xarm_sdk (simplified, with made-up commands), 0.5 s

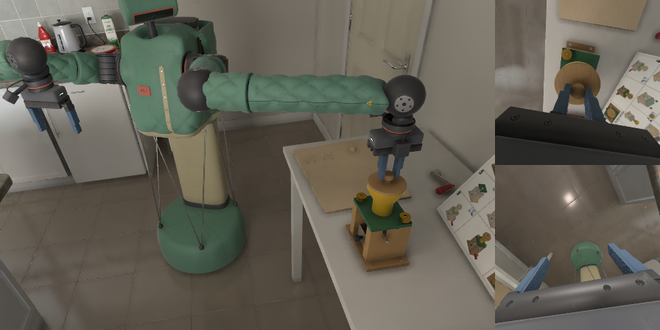R 683 0 361, 0 0 -100, 0 -100 0, 110. L 635 899 264, 1 0 -100, -34 94 0, 26. Base. Camera 1396 777 824, -77 -25 -58, -25 97 -8
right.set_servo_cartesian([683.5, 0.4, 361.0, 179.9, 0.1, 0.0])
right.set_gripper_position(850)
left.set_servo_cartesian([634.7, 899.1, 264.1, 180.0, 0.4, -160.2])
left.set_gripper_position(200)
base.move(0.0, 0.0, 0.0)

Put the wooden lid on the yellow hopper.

right.set_servo_cartesian([683.8, 0.8, 360.8, 179.8, 0.1, 0.0])
left.set_servo_cartesian([635.0, 899.2, 262.5, 180.0, 0.3, -160.2])
left.set_gripper_position(348)
